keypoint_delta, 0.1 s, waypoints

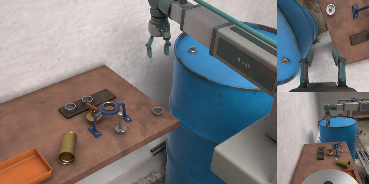R 85 738 1302, 0 100 1, -95 1 -30, 58. Camera 929, 1 58 81, 100 -1 0

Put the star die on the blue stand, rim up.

R480527435500501492497500505
